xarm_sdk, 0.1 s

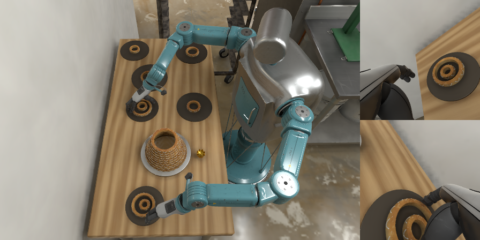R 644 -182 900, 1 0 -100, 99 13 1, 96, tips 15 -20 119, 21 108 123, 5 114 121. L 658 396 973, 0 0 -100, -100 0 0, 96, tips 15 30 112, 21 -123 113, 4 -124 114. Base. Camera 679 612 1976, -16 -51 -84, -96 29 1
right.set_servo_cartesian([644.4, -181.8, 899.7, 179.3, -0.1, 97.4])
right.set_gripper_position(850)
right.move_thumb(15.2, -19.8, 119.0)
right.move_index(20.8, 108.2, 123.1)
right.move_middle(4.5, 113.5, 121.0)
left.set_servo_cartesian([658.2, 396.1, 973.0, 179.7, 0.0, -90.0])
left.set_gripper_position(850)
left.move_thumb(15.4, 30.1, 112.3)
left.move_index(21.2, -123.3, 113.0)
left.move_middle(4.3, -124.0, 113.6)
base.move(0.0, 0.0, 0.0)

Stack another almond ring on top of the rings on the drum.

right.set_servo_cartesian([644.5, -181.8, 896.7, 179.3, -0.1, 97.4])
right.move_thumb(15.2, -18.8, 119.0)
right.move_index(20.8, 112.4, 120.3)
right.move_middle(4.5, 112.5, 121.2)
left.set_servo_cartesian([658.1, 396.1, 973.1, 179.7, 0.0, -90.0])
left.move_thumb(15.4, 30.0, 112.4)
base.move(0.0, 0.1, 0.0)
